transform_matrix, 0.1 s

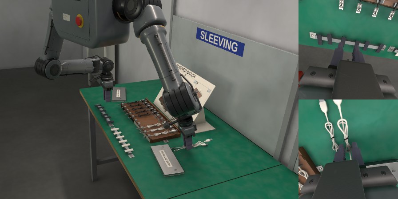R 303 -311 43, 17 -10 -98, -48 -87 0, 20. L 261 264 97, 0 0 -100, -34 -94 0, 26. Base. Camera -681 -1003 809, 65 64 -41, 71 -70 4
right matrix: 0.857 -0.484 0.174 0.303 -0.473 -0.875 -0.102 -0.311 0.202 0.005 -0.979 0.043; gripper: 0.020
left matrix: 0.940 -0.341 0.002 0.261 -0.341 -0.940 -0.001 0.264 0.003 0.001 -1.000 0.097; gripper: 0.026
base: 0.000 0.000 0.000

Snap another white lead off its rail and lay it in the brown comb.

right matrix: 0.852 -0.484 0.197 0.303 -0.472 -0.875 -0.109 -0.311 0.225 0.000 -0.974 0.045; gripper: 0.000
left matrix: 0.940 -0.341 0.003 0.261 -0.341 -0.940 -0.001 0.264 0.003 0.000 -1.000 0.097
